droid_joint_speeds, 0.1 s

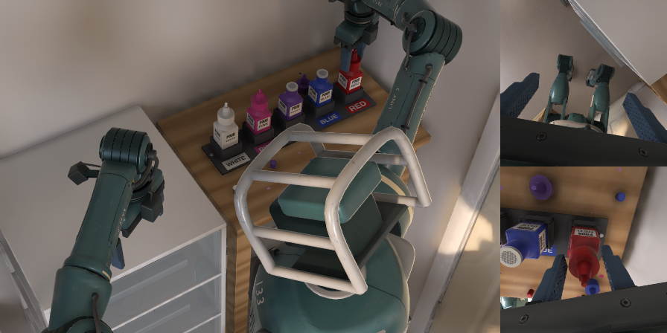R joints 5 132 -50 79 -36 69 148, 240 -676 117, -1 0 -100, -21 -98 0, 46. L joints 137 24 -97 98 -46 97 -106, 348 58 274, 0 0 -100, 0 -100 0, 110. Torso joints 265. Base. Camera -120 653 1336, 27 -59 -77, -89 -45 3

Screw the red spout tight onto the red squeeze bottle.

[0.20, -0.14, 0.12, -0.02, -0.33, 0.16, -1.19, 0.59, 0.00, 0.00, 0.00, 0.00, 0.00, 0.00, 0.00, 0.00, 0.000, 0.000, 0.000, 0.00]
